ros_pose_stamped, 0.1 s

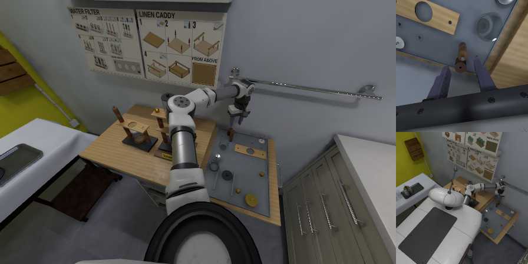R 834 -175 138, -1 0 -100, -30 95 0, 43. Base. Head 4 47. Camera 249 6 673, 68 5 -73, 7 -100 0
pose: {position: {x: 0.8341, y: -0.1753, z: 0.1380}, orientation: {x: 0.154, y: -0.988, z: 0.001, w: 0.003}}
gripper: {position: 0.0430}
base: {forward: 0.0000, left: 0.0000, turn_left: 0.000}
head: {pan: 0.071, tilt: 0.820}

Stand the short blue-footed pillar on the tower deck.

pose: {position: {x: 0.8329, y: -0.1734, z: 0.1210}, orientation: {x: 0.154, y: -0.988, z: 0.001, w: 0.003}}
head: {pan: 0.069, tilt: 0.819}
